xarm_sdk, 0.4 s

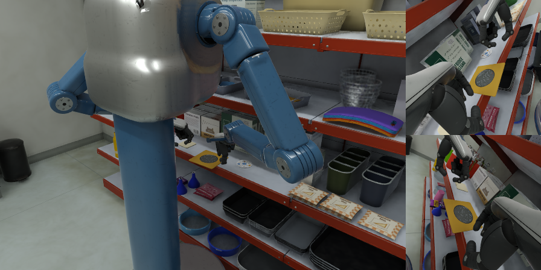R 318 -13 75, 10 13 -99, 60 78 17, 15, tips 24 41 155, 25 92 156, 9 62 105, -14 57 94, -30 56 85. L 294 252 74, 13 -12 -98, -75 64 -17, 15, tips 25 -41 155, 25 -93 157, 9 -61 105, -14 -57 94, -30 -56 85. Camera -749 -886 809, 67 63 -40, 68 -73 -1
right.set_servo_cartesian([317.5, -13.1, 74.7, 170.4, 0.1, 142.6])
right.set_gripper_position(93)
right.move_thumb(24.1, 40.9, 154.6)
right.move_index(24.5, 92.4, 156.5)
right.move_middle(8.8, 61.8, 105.1)
right.move_ring(-14.1, 57.1, 93.9)
right.move_little(-30.4, 55.7, 84.7)
left.set_servo_cartesian([294.3, 251.6, 74.4, -170.1, -0.4, -130.8])
left.set_gripper_position(94)
left.move_thumb(24.5, -40.8, 154.7)
left.move_index(24.5, -92.9, 156.7)
left.move_middle(9.1, -61.4, 105.2)
left.move_ring(-14.3, -56.9, 94.0)
left.move_little(-30.1, -55.6, 84.9)

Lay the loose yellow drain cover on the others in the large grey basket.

right.set_servo_cartesian([317.4, -12.3, 74.9, 170.5, 0.1, 142.7])
right.set_gripper_position(92)
right.move_thumb(24.0, 41.1, 154.5)
right.move_index(24.1, 92.2, 156.8)
right.move_middle(8.7, 61.8, 105.2)
right.move_little(-29.4, 55.6, 84.4)
left.set_servo_cartesian([294.2, 251.1, 74.1, -170.2, -0.5, -130.8])
left.set_gripper_position(144)
left.move_thumb(24.6, -32.8, 164.7)
left.move_index(23.5, -103.9, 168.7)
left.move_middle(8.1, -62.4, 116.2)
left.move_ring(-14.3, -57.3, 94.3)
left.move_little(-30.3, -55.1, 85.1)
